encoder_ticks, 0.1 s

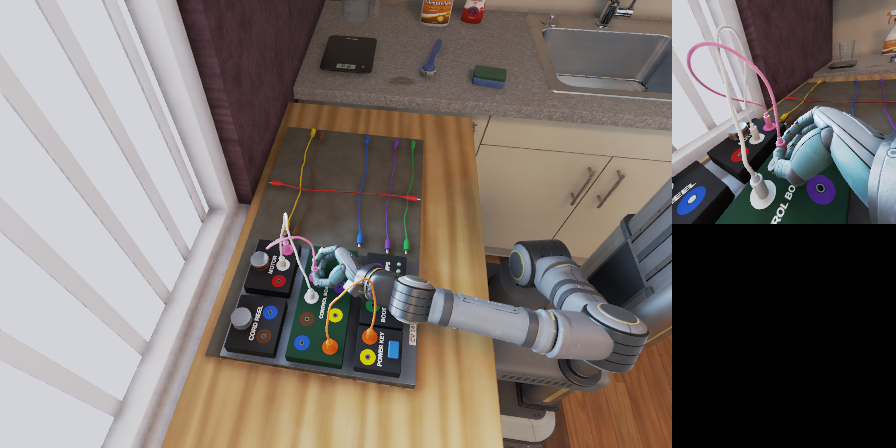R joints -101 59 -101 104 15 37 114, 540 136 960, 83 12 -55, 17 -98 4, 0, tips 15 29 91, 15 47 92, 5 30 82. Torso joints 356. Base. Camera 436 521 1623, 9 -61 -79, -99 -14 -1
894,2720,895,3235,2218,2465,3347,0,15,29,91,15,47,92,5,30,82,356,0,0,2048

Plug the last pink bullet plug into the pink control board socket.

895,2725,900,3238,2221,2461,3352,0,16,41,84,18,35,84,5,34,88,356,0,0,2048
